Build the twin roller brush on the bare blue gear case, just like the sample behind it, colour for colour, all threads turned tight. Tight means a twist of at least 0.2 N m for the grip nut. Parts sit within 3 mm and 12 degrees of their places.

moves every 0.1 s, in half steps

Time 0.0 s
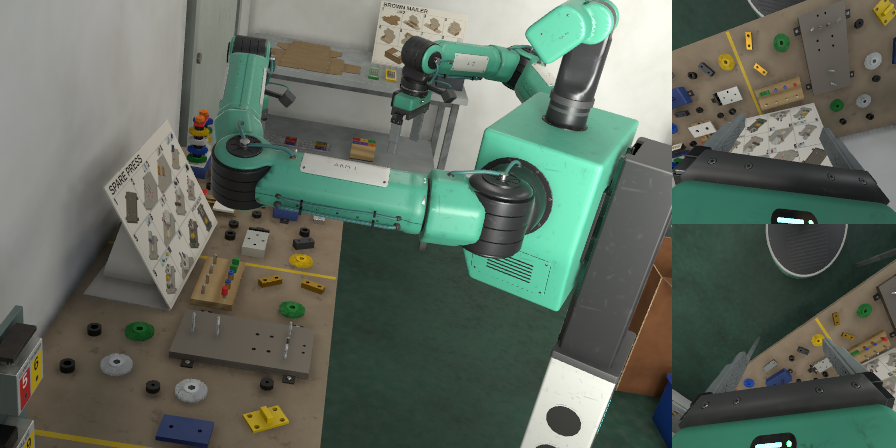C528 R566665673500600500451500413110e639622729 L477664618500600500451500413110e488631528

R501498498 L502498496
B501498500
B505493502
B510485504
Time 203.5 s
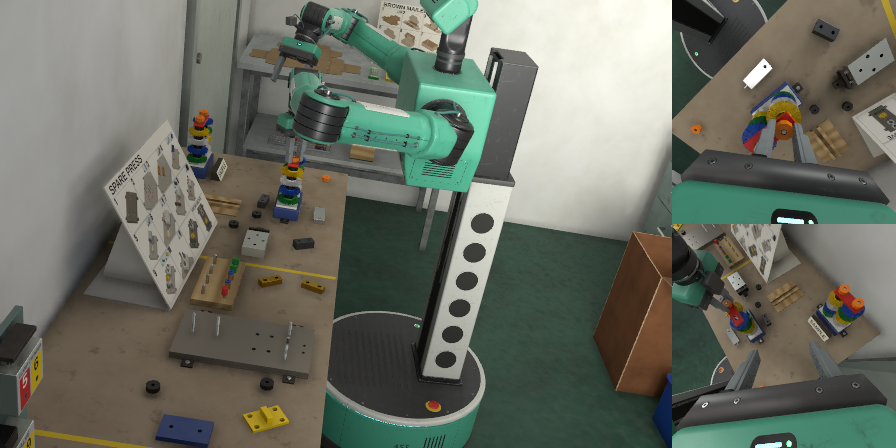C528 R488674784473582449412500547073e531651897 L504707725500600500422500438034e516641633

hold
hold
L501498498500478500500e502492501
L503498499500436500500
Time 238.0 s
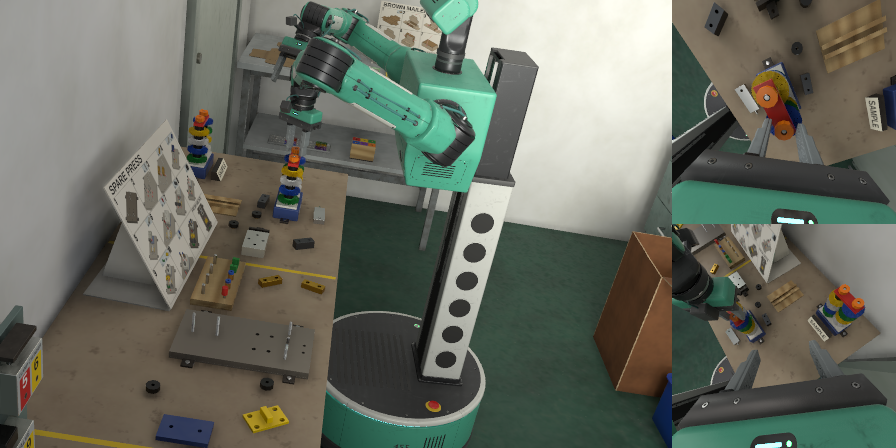C528 R488674784473582449412500547073e531651897 L504706738500600500414500551036e515618651

L503498499499416502500
L503498499500460500500
hold
hold
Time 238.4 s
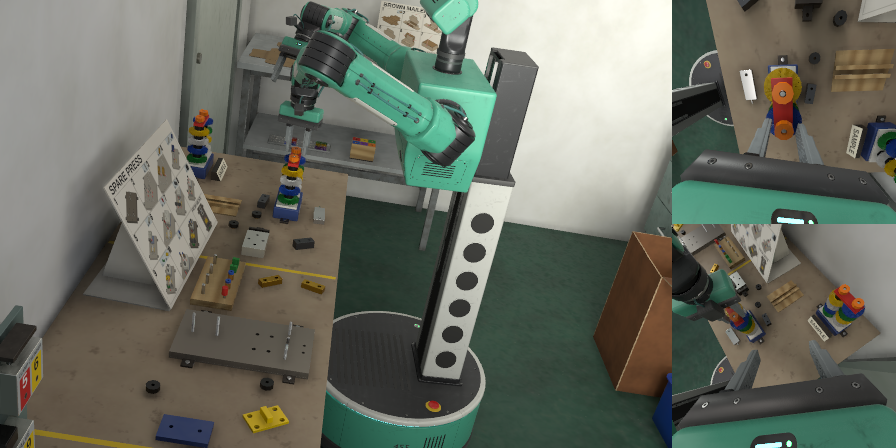C528 R488674784473582449412500547073e531651897 L504706738500600500403500525036e516615653

hold
L503498499502500501464
hold
hold
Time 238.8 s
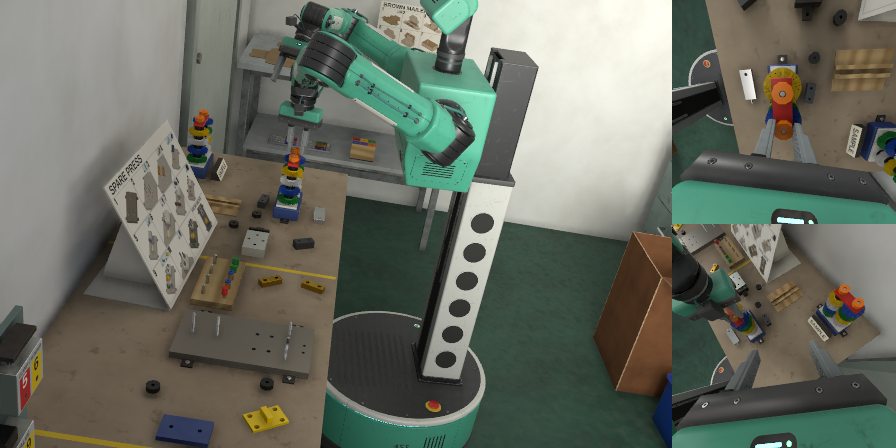C528 R488674784473582449412500547073e531651897 L504706738500600500403500525025e516615652

hold
L503500499500526500500
L501500498500568500500e492518494
L501500498500598500500
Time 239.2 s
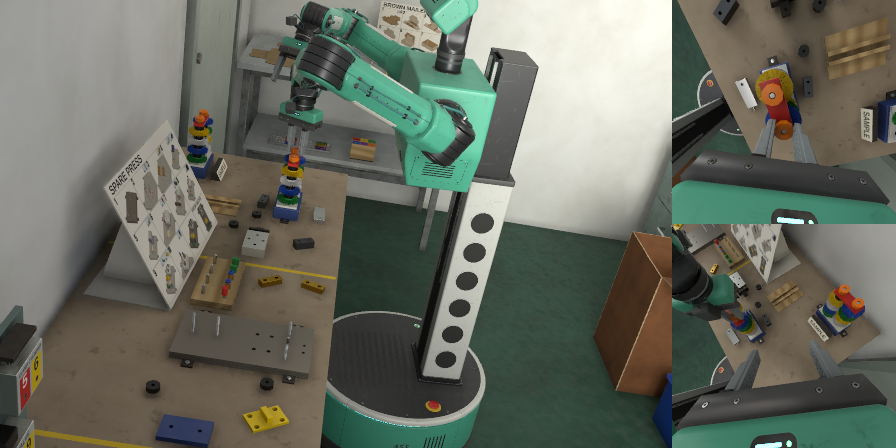C528 R488674784473582449412500547073e531651897 L504706738500600500417500555025e515617652

L501500498500606500500
L501500498500608500500
L503500499499608502500
L503500499499608502500e491526496
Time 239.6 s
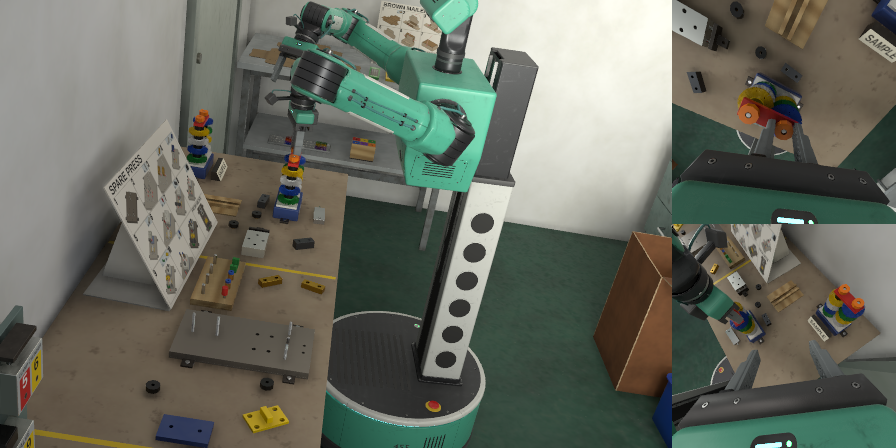C528 R488674784473582449412500547073e531651897 L504706738500600500484500599025e513624649

L503500499500608500500
L503500499500608500500
L504500497500608500500e493524496
L504500497498608499500
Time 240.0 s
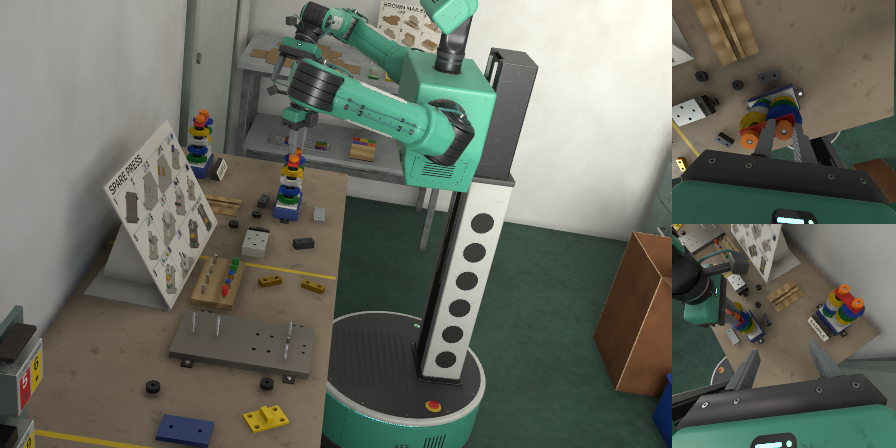C528 R488674784473582449412500547073e531651897 L504706738500600500561500579025e511629648

L504500497498608499500
L504500497499608502500
L504500497499608502500e495520497
L504500497500608500500
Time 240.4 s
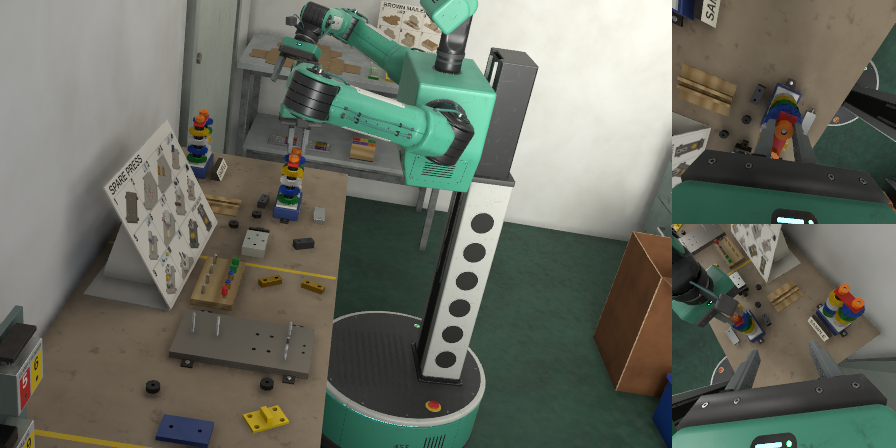C528 R488674784473582449412500547073e531651897 L504706739500600500600500509025e510634647

L504500497500608500500
L502500496499608502500e496518500
L502500496499608502500
L502500496499608502500
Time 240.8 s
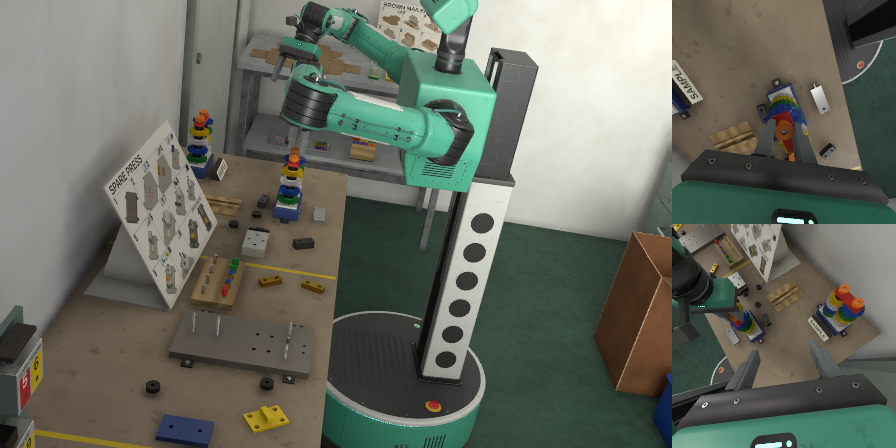C528 R488674784473582449412500547073e531651897 L504706738500600500575500433025e509638646

L502500496500608500500
L502500496500608500500e497516496
L502500496500608500500
L502500496499610502500
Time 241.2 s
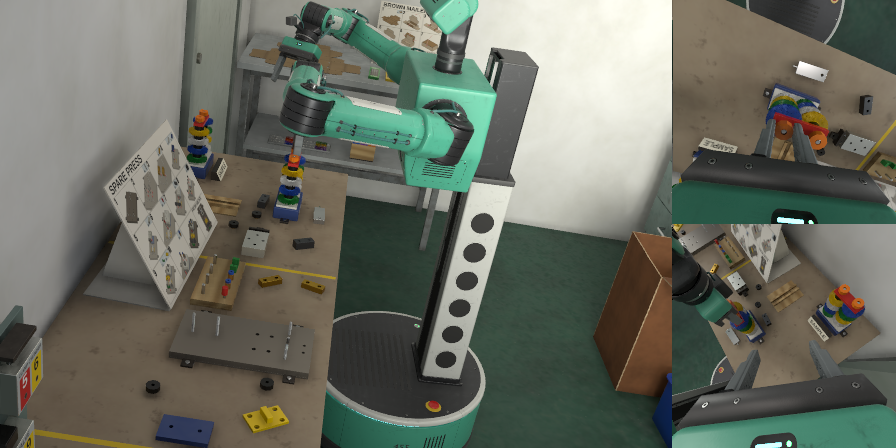C528 R488674784473582449412500547073e531651897 L505706738500600500502500400025e508642646

L502500496499610502500e497514501
L502500496500608500500
L502500496500608500500
L502500496500608500500e498516499
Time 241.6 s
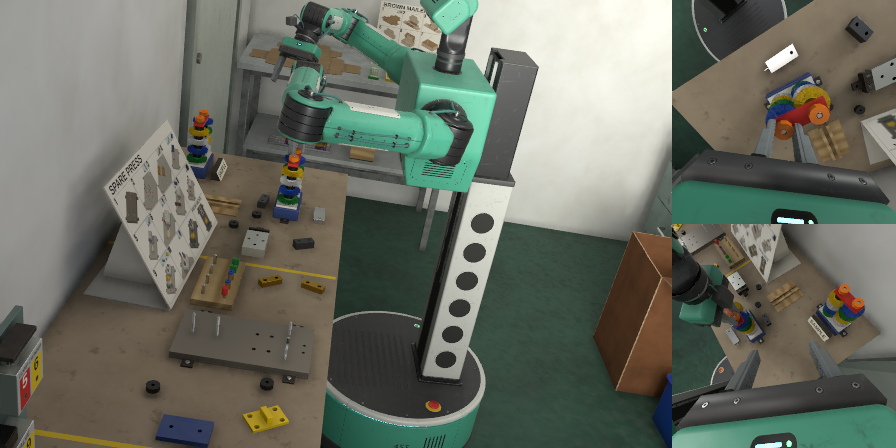C528 R488674784473582449412500547073e531651897 L504706738500600500428500431025e508646645

L502500496500608500500
L502500496500584500500
L502500496500540500500
hold
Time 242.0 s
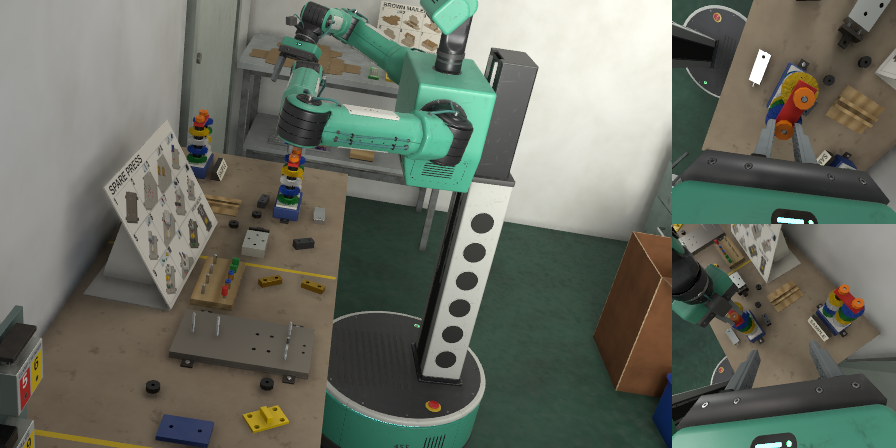C528 R488674784473582449412500547073e531652897 L504706738500600500404500472025e507648645

hold
L504500497500500500511
hold
hold
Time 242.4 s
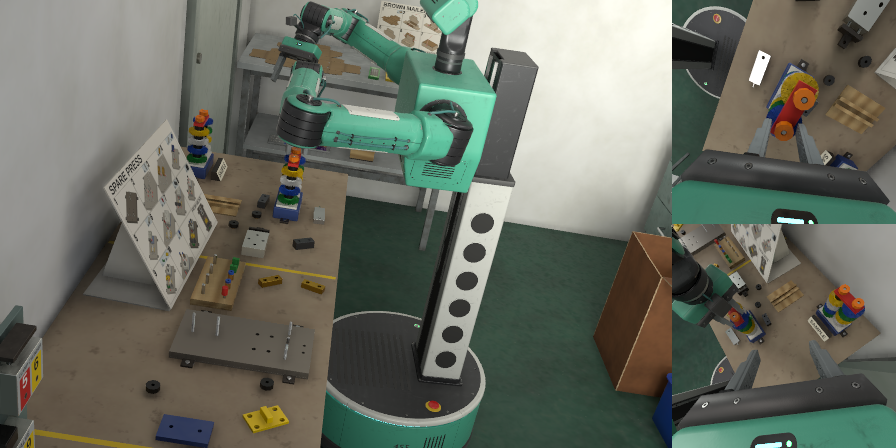C528 R488674784473582449412500547073e531652897 L504706738500600500404500473036e507649645

hold
L500498500500492500500
L500498500500454500500e500490504
L503498499500412500500
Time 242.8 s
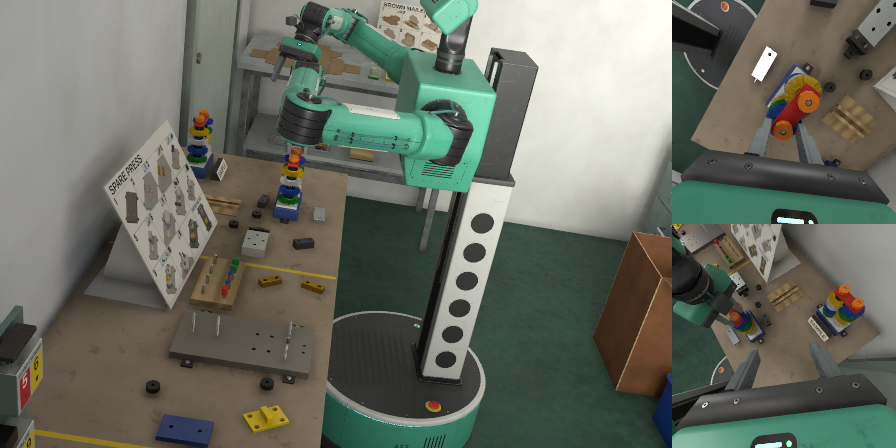C528 R488674784473582449412500547073e531651897 L504706738500600500413500451036e507648645

L504500500500396500500
L503500499500392500500e502488501
L501498498500392500500
L503498499500392500500e503482504
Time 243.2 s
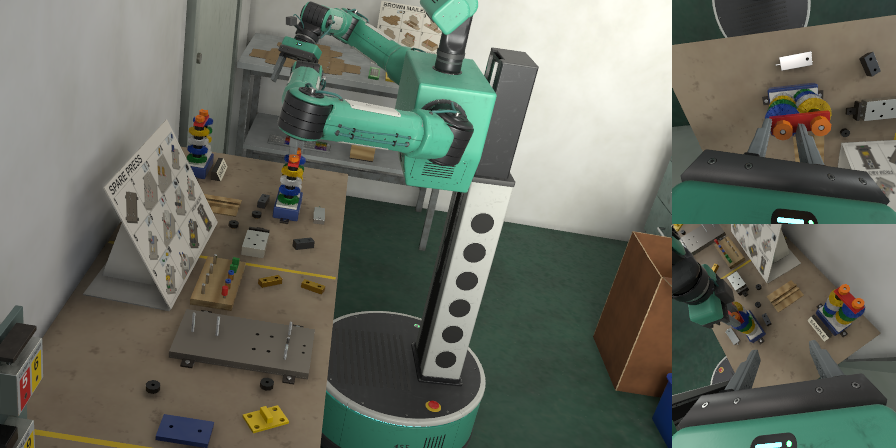C528 R488674784473582449412500547073e531651897 L504706738500600500477500403036e508645645

L502498501500392500500
L502498501499392502500
L503498499500392500500e503482504
L501498498502392501500
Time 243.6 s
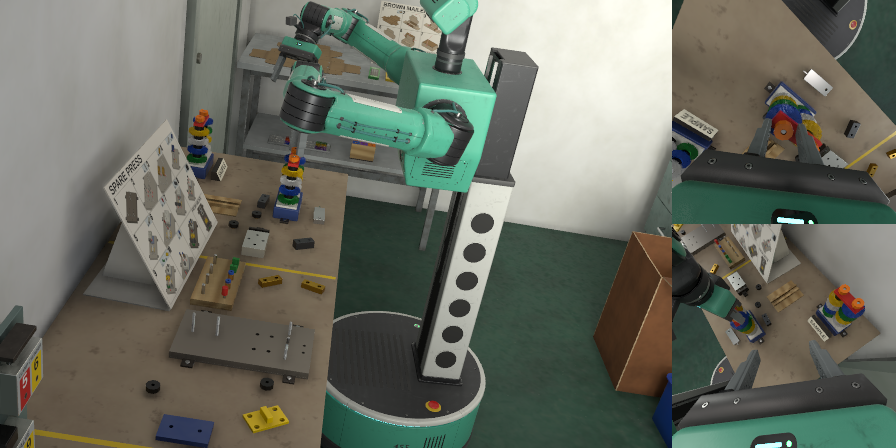C528 R488674784473582449412500547073e531651897 L504706738500600500555500417036e508640646

L501498498502392501500
L503500499500392500500
L500498500500392500500e504480502
L500498500500392500500
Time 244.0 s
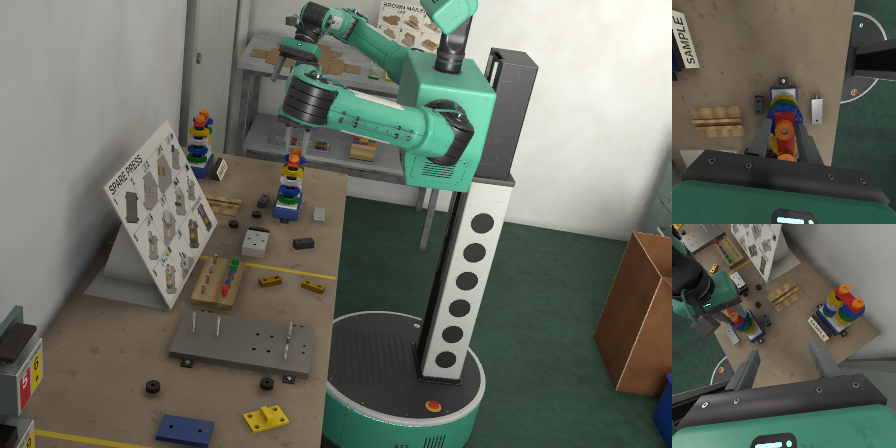C528 R488674784473582449412500547073e531651897 L504706738500600500599500484036e509637647

L503498499500392500500
L503498499501390503500e505480503
L502498496499390502500
L502498496500392500500
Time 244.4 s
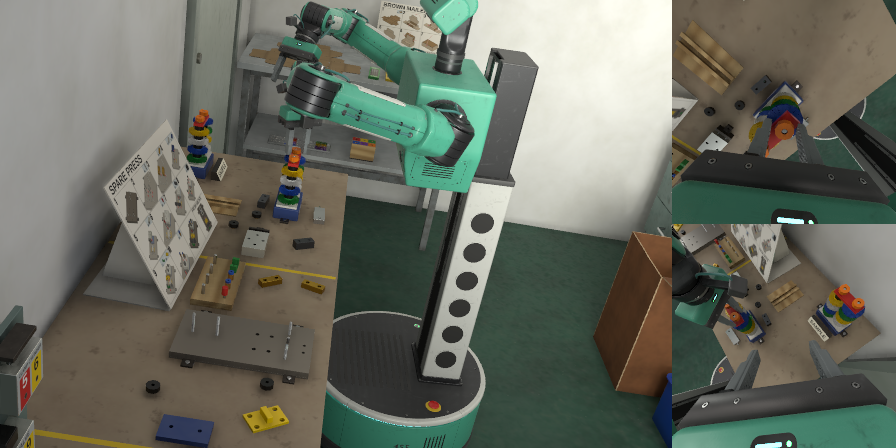C528 R488674784473582449412500547073e531652897 L504706738500600500579500562036e510632647

L501498498502392501500e506476505
L501498498502392501500
L503498499500392500500
L504500497500392500500e505478507
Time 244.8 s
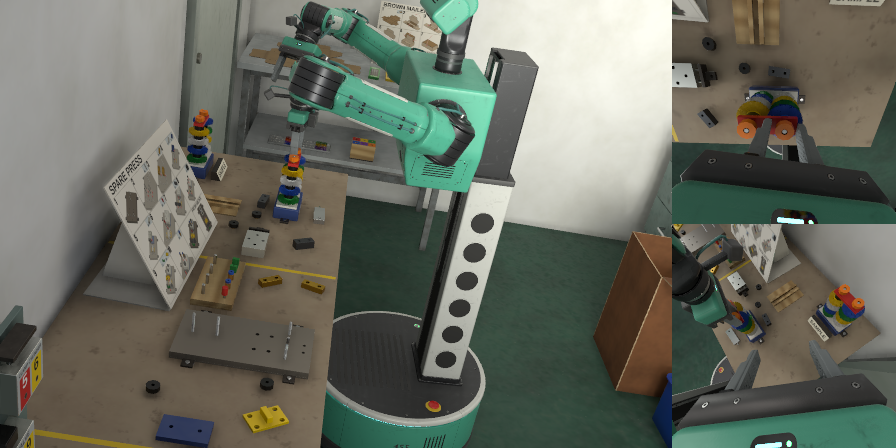C528 R488674784473582449412500547073e531651897 L504706738500600500509500600036e511627648

L501498498500392500500
L503498499500392500500
L504498497500394500500e508472511
L504498497500392500500
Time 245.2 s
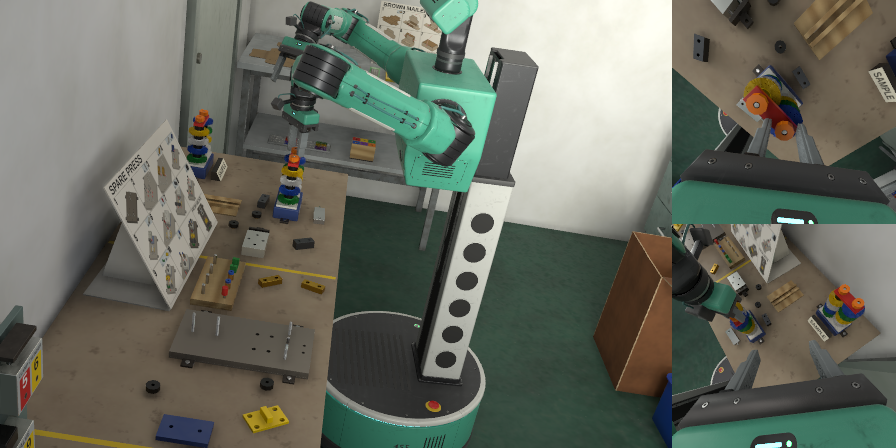C528 R488674784473582449412500547073e531651897 L504706738500600500433500575036e513621650

L503498499502390501500
L503498499500400500500
L504498497500438500500
hold
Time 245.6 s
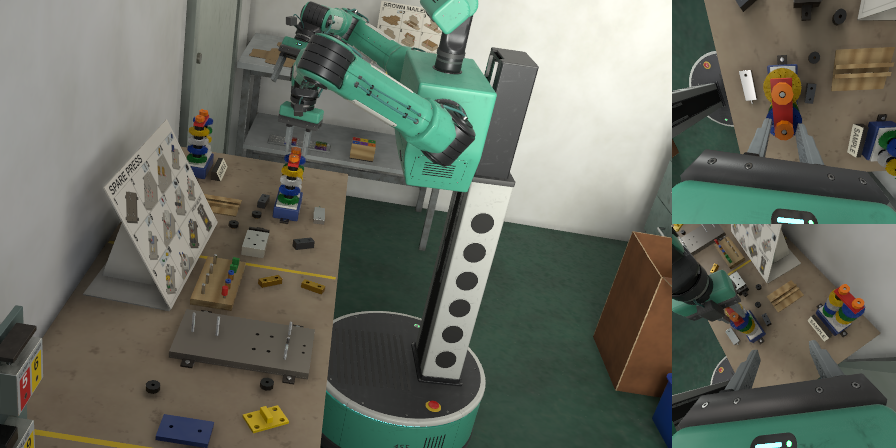C528 R488674784473582449412500547073e531651897 L504706738500600500403500525036e515616652

hold
hold
L501500498500500500464
hold
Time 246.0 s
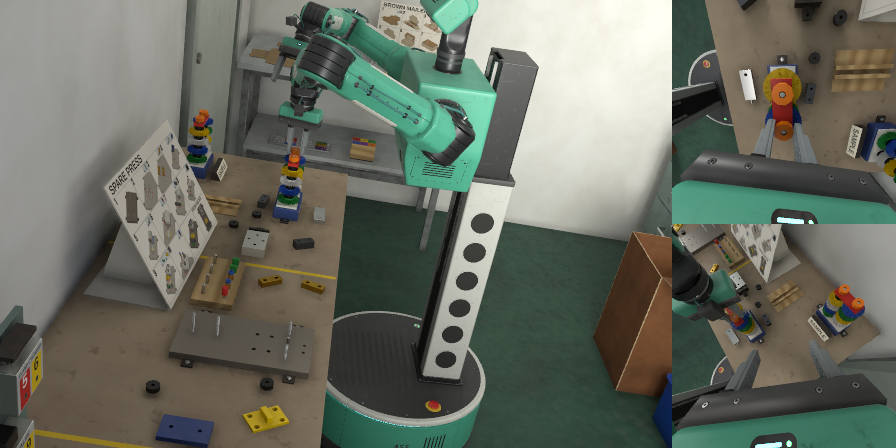C528 R488674784473582449412500547073e531651897 L504706738500600500403500525026e515616652

L503498499
hold
L503498499500524500500e499504502
L503498499500566500500
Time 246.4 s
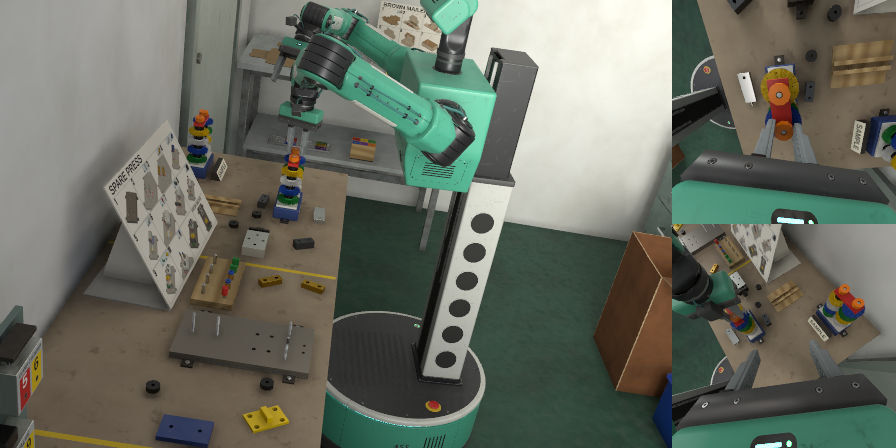C528 R488674784473582449412500547073e531651897 L504706738500600500408500538026e515616652

L503498499500596500500
L503498499500604500500
L503500499500606500500e488528492
L503500499500606500500
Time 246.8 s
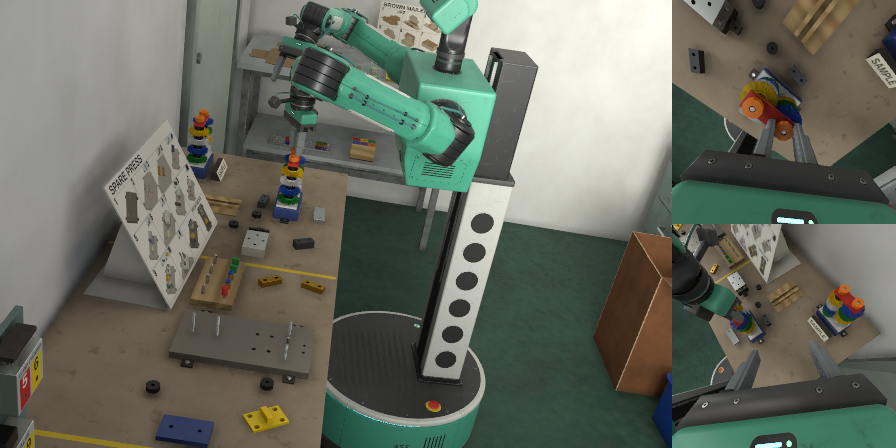C528 R488674784473582449412500547073e531651897 L504706738500600500462500592026e513622650

L503500499500604500500
L503500499499606502500
L503500499499606502500
L504500497498606499500e493522496
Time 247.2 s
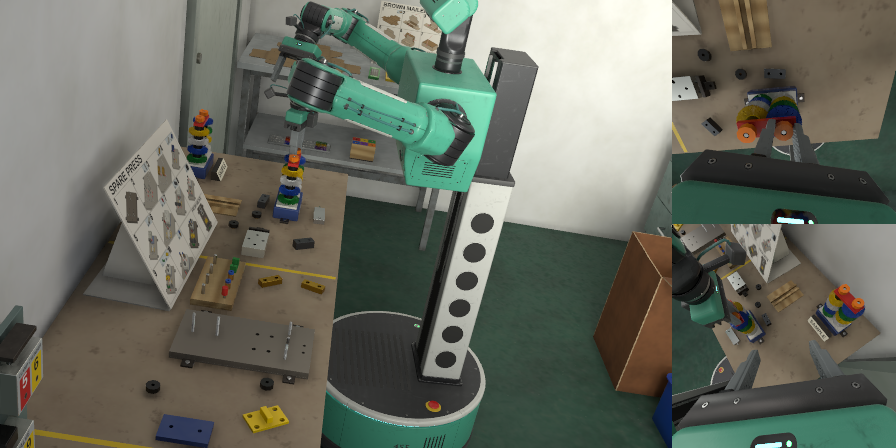C528 R488674784473582449412500547073e531651897 L504706738500600501540500592026e511629648

L504500497498606499500
L504500497497604501500
L504500497499604502500
L504500497499606502500e495518497
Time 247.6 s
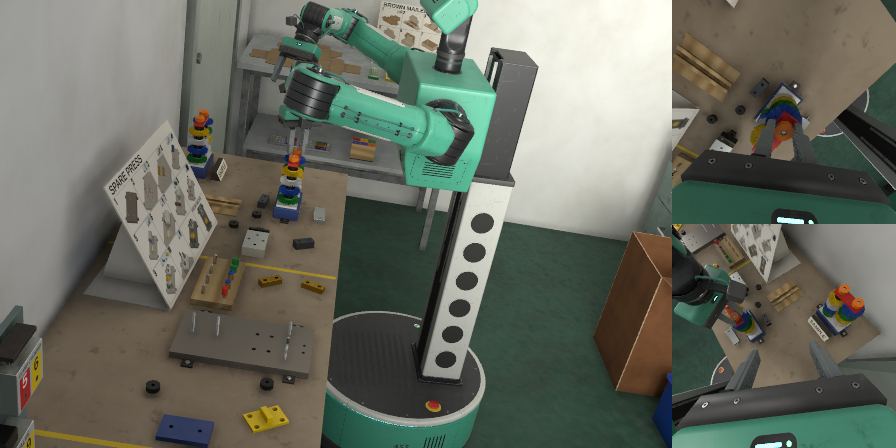C528 R488674784473582449412500547073e531651897 L504706739500600500594500535026e510634647

L502500496499606502500
L502500496499606502500
L502500496499604502500
L502500496499606502500e496516498
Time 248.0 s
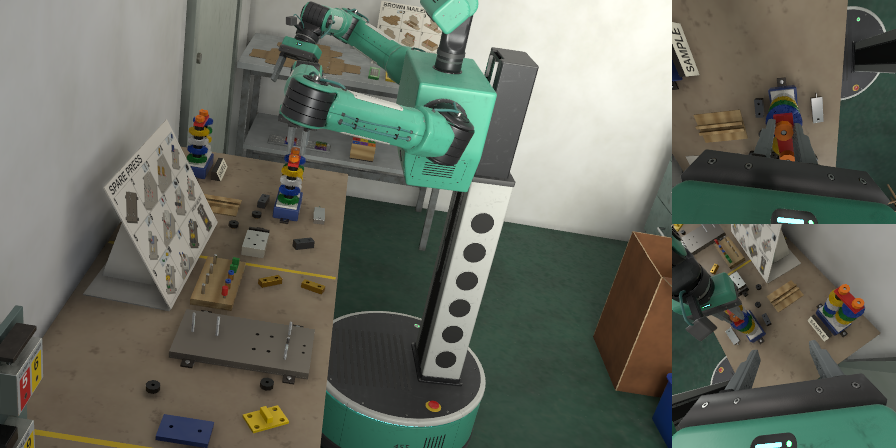C528 R488674784473582449412500547073e531651897 L504706739500600500591500458026e509638647

L502500496499606502500
L502500496499606502500
L502500496500606500500e497516496
L502500496500604500500
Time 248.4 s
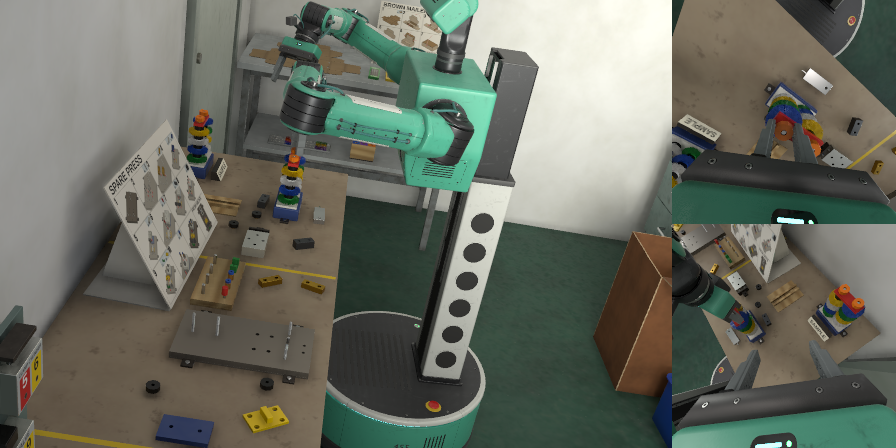C528 R488674784473582449412500547073e531651897 L505706738500600500532500405026e508641646

L502500496500606500500
L502500496500606500500e498514499
L501500498500606500500
L501500498500606500500
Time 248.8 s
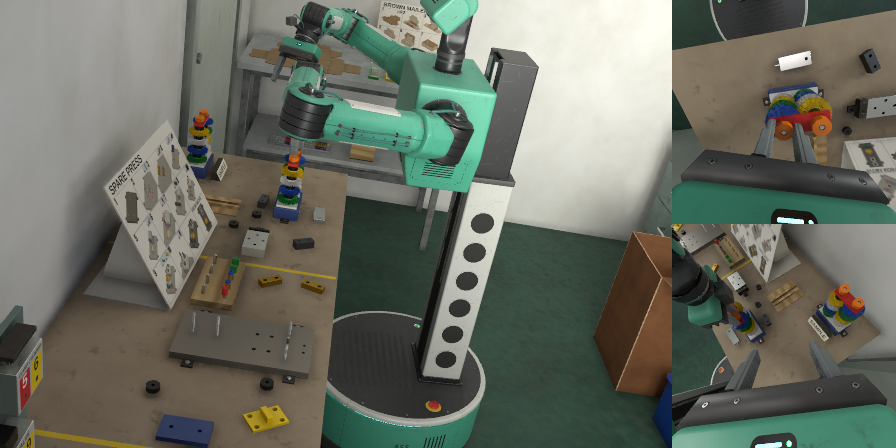C528 R488674784473582449412500547073e531651897 L505706738500600500455500411026e508645645

L501500498500582500500
L501500498500538500500
L501500498500510500500
hold
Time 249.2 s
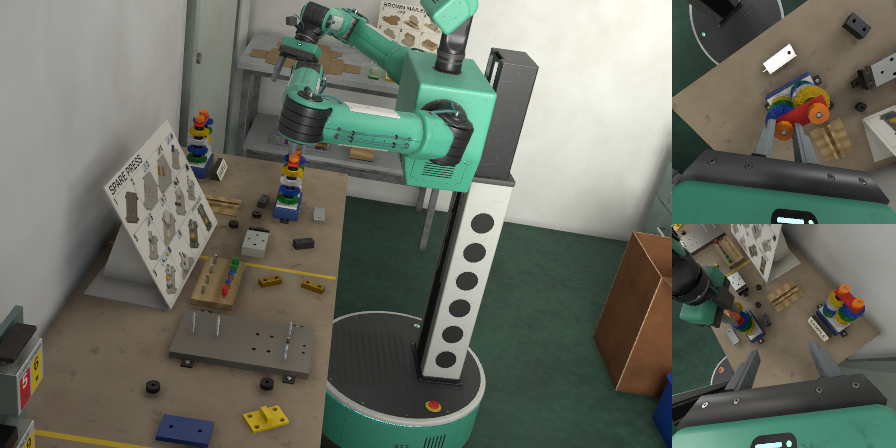C528 R488674784473582449412500547073e531651897 L505706738500600500432500427026e507647645

hold
L501500498500518500500
L501500498500536500500
L501500498500542500500e500502500
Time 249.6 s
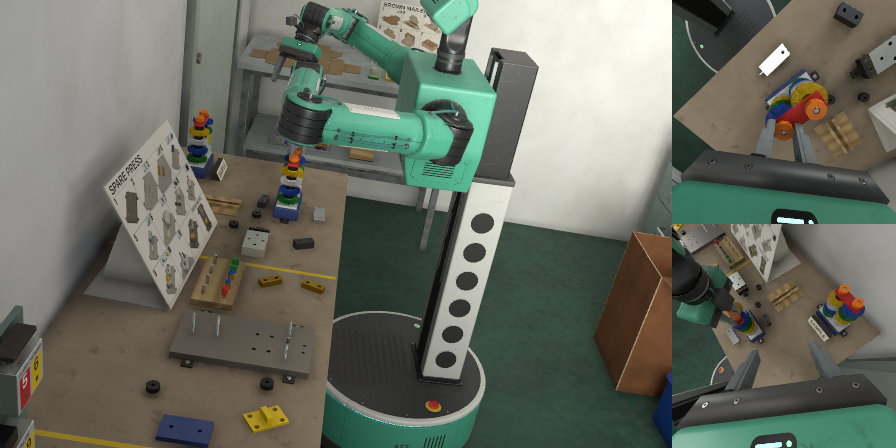C528 R488674784473582449412500547073e531651897 L504706738500600500421500439026e507647645

L503500499500542500500
L503500499500528500500
hold
hold
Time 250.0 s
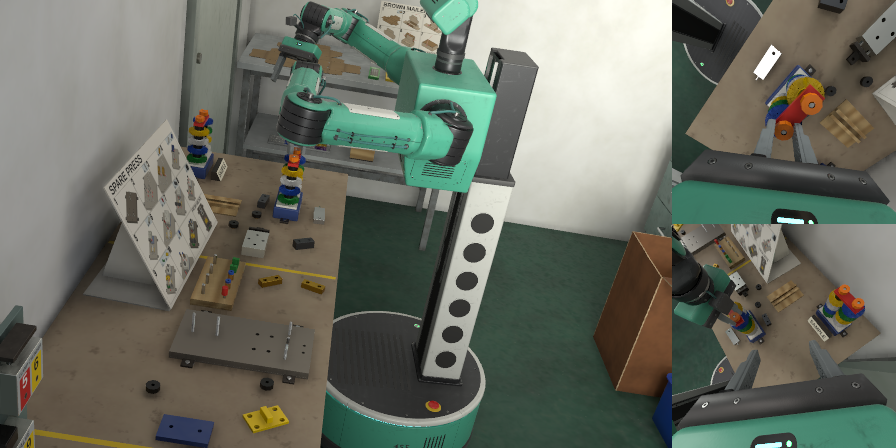C528 R488674784473582449412500547073e531651897 L504706738500600500413500452026e507647645

L503500499499502502534
hold
hold
hold
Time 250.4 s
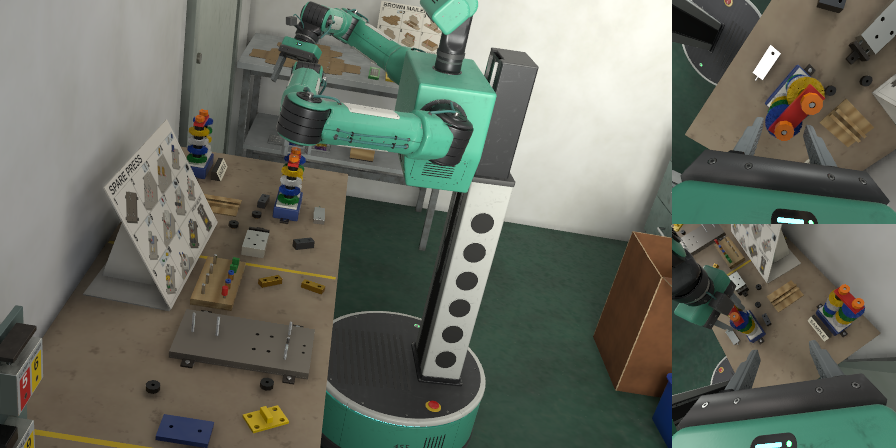C528 R488674784473582449412500547073e531651897 L504707738500600500412499452060e507647645

L502494496
L504474497
L502456496
L502456483500492500500
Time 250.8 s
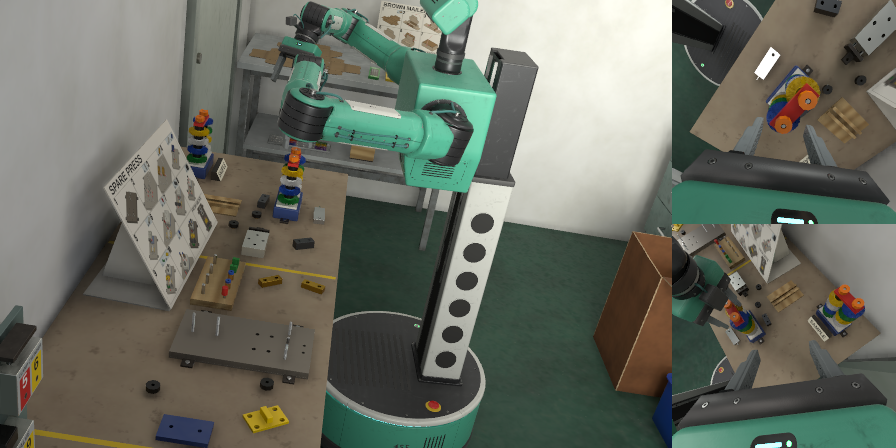C528 R488674784473582449412500547073e531651897 L504700737499600500412499452060e508645645

L501468467501484498500
L499478448501474498500
L497486434500468500500e540492442
L500488428500466500500
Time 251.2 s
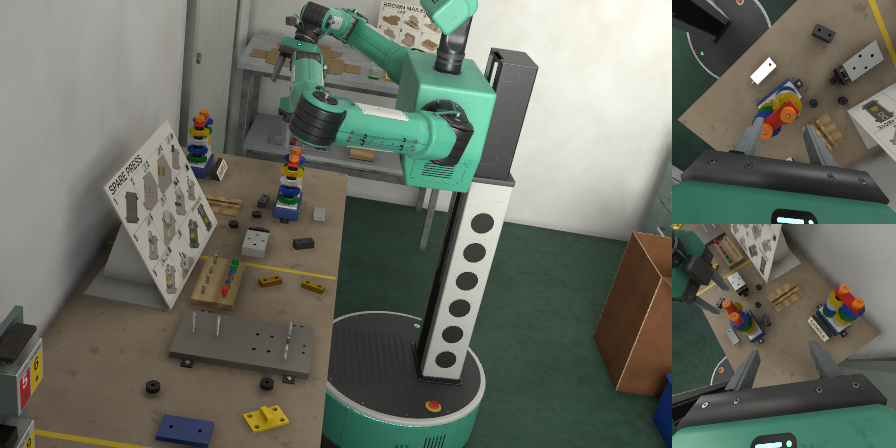C528 R488674784473582449412500547073e531652897 L504696726500600500424500435060e515643635

L500488428500464500500
L497488429499464502500
L497488429500464500500
L500490428500464500500
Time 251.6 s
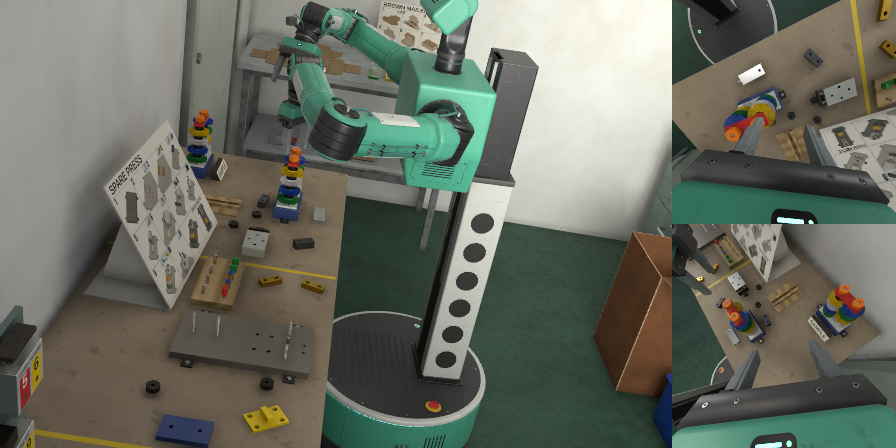C528 R488674784473582449412500547073e531652897 L503694710500600501445500416060e526643622

L501490431498466499500e553498453
L499490444498472499500
L499492462500480500500
L501496480500490500500
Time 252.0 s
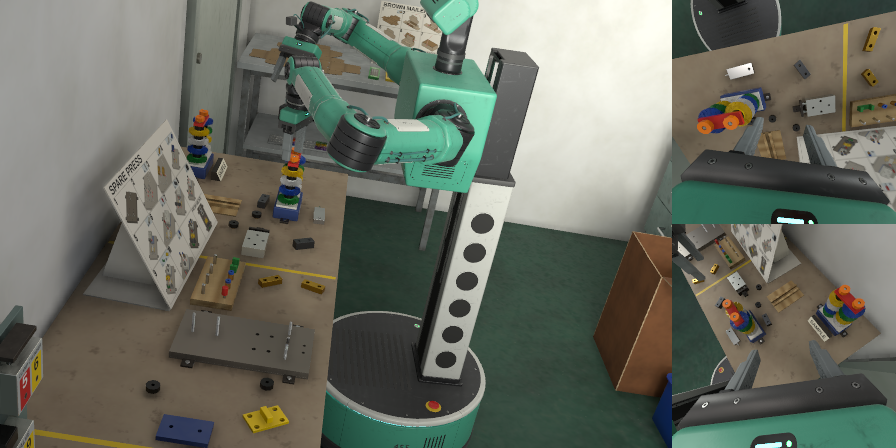C528 R488674784473582449412500547073e531652897 L503692699500600501462501408060e536644613

hold
hold
hold
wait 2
L502498501
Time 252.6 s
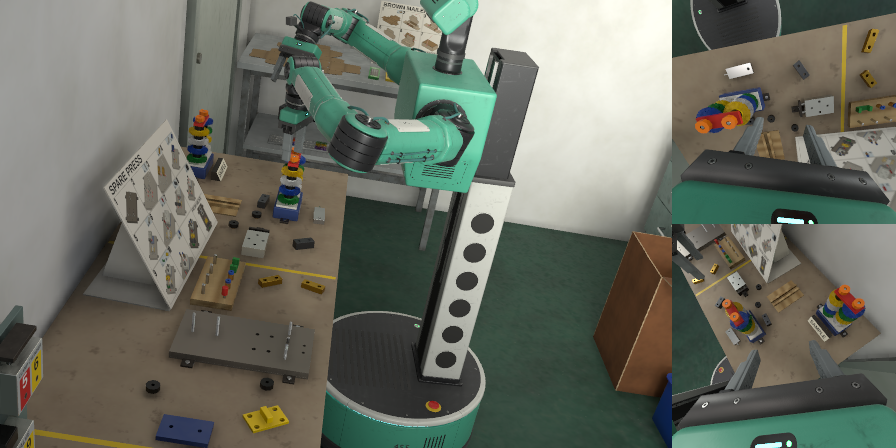C528 R488674784473582449412500547073e531652897 L502692699500600500462500408060e536644612

hold
hold
hold
L503500517499494502476
L505502536499486502500
